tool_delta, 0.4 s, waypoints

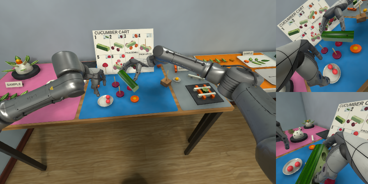R -62 445 582, -57 73 -38, -68 -16 72, 89, tips 10 -1 134, 25 104 136, 7 104 136, -11 99 132. L -182 425 451, 7 100 0, -16 1 -99, 39, tips 12 -12 134, 16 -89 136, 7 -47 80, -11 -43 71. Base. Camera 556, 0 71 71, 100 0 0

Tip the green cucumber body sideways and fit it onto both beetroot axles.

R513543509491524525485t497514501i499494501m500495500r500499500 L500500500500500500499t500500500i500500500m500500500r500500500 B500500500
